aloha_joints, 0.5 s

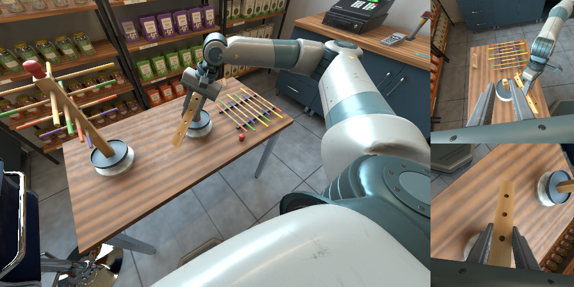R joints 86 52 -84 113 -88 70 -77, 597 -187 983, 15 38 -92, 66 65 37, 36. L joints 99 2 -40 55 -92 101 -26, 703 -94 1341, 6 -64 -76, -99 -10 0, 30. Torso joints 703. Base. Camera 123 -39 1421, 54 -30 -79, -49 -87 0
[1.732, 0.034, -0.704, 0.966, -1.603, 1.754, -0.448, 0.23, 1.498, 0.908, -1.458, 1.964, -1.534, 1.227, -1.338, 0.28, 0.703, 0.000, 0.000, 0.000]

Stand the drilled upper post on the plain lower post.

[1.731, 0.035, -0.704, 0.968, -1.603, 1.754, -0.448, 0.23, 1.643, 0.903, -1.462, 1.960, -1.655, 1.331, -1.621, 0.00, 0.704, 0.000, 0.000, 0.000]
